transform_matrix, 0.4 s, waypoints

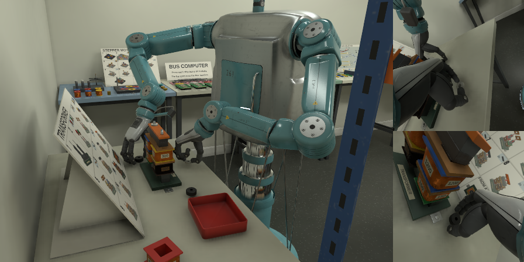R 475 -117 17, -6 0 -100, 96 27 -6, 42, tips 16 18 124, 22 75 125, 4 75 126. L 356 7 12, 0 0 -100, -51 86 0, 8, tips 18 -30 106, 18 -62 108, 6 -44 67. Base. Camera 875 747 451, -56 -75 -34, -80 59 2
right matrix: -0.270 0.961 -0.057 0.475 0.963 0.270 -0.004 -0.117 0.011 -0.056 -0.998 0.017; gripper: 0.042; thumb: 0.016 0.018 0.124; index: 0.022 0.075 0.125; middle: 0.004 0.075 0.126
left matrix: -0.860 -0.510 -0.002 0.356 -0.510 0.860 0.002 0.007 0.001 0.003 -1.000 0.012; gripper: 0.008; thumb: 0.018 -0.030 0.106; index: 0.018 -0.062 0.108; middle: 0.006 -0.044 0.067
base: 0.000 0.000 0.000

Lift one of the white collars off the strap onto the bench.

right gripper: 0.043; middle: 0.004 0.076 0.126
left matrix: -0.860 -0.511 -0.001 0.356 -0.511 0.860 0.000 0.006 0.001 0.001 -1.000 -0.002; gripper: 0.007
